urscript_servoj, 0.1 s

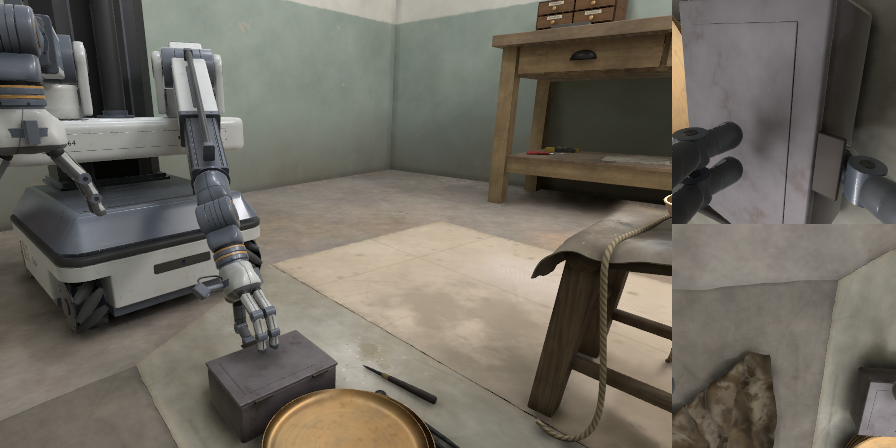R joints 16 89 22 0 -89 -106, 476 -291 326, 0 0 -100, 0 100 0, 126, tips 0 -75 146, 12 74 147, -12 74 147. L joints -23 59 159 -21 -26 33, 650 -46 81, 59 -8 -81, -80 10 -59, 49, tips 0 34 145, 12 -32 146, -12 -32 146. Torso joints 65. Camera 1199 -412 477, -68 68 -27, 71 71 0
servoj([0.2770, 1.5612, 0.022, -0.0001, -1.5619, -1.8473]) # right
rq_move(0) # right
set_thumb([0.000, -0.075, 0.146]) # right
set_index([0.012, 0.074, 0.147]) # right
set_middle([-0.012, 0.074, 0.147]) # right
servoj([-0.4059, 1.0339, 0.159, -0.3744, -0.4462, 0.5726]) # left
rq_move(156) # left
set_thumb([0.000, 0.034, 0.145]) # left
set_index([0.012, -0.032, 0.146]) # left
set_middle([-0.012, -0.032, 0.146]) # left
set_torso([0.065])

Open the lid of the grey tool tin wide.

servoj([-0.4042, 1.0717, 0.150, -0.3459, -0.4805, 0.5396]) # left
set_thumb([0.000, 0.033, 0.145]) # left
